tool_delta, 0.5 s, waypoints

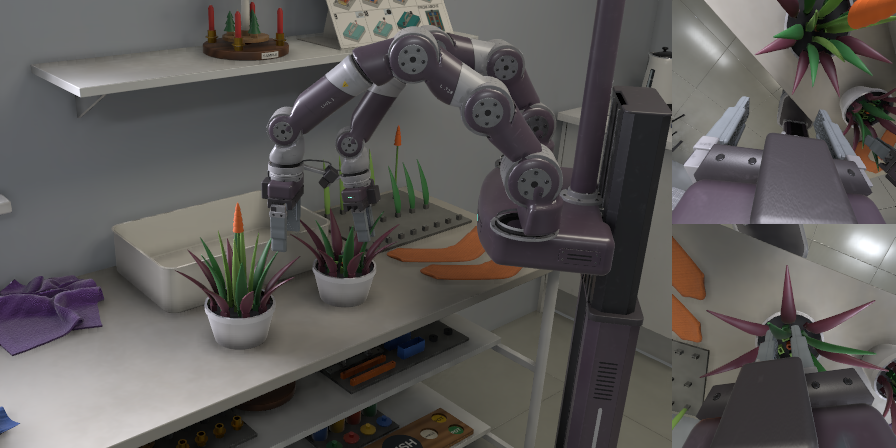R 89 745 1717, 20 97 -10, -37 -1 -93, 22. L -84 638 1458, 0 100 0, 20 0 98, 94. Base. Camera 922, 1 39 92, 100 -2 0

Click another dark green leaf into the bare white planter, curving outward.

R498499513500500500478 L499500500500500500500 B500500500
